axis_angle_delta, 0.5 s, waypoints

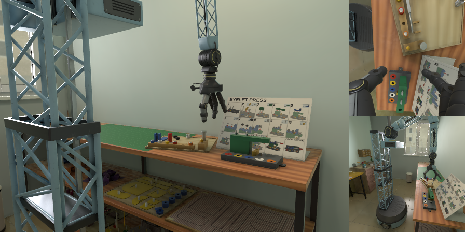R 618 -99 184, 2 0 -100, 99 14 3, 90, tips 0 -63 176, 30 125 157, 0 49 178, -30 124 157. Base. Camera -396 -732 332, 76 64 -12, 65 -76 -1

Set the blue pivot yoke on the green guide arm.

position: -0.6 9.5 0.1; rotation: -0.03 0.14 0.99 2.2; gripper: 5.9; thumb: 0.0 1.7 -0.4; index: 0.0 0.0 0.0; middle: 0.0 -1.6 -1.7; ring: 0.0 0.0 0.0
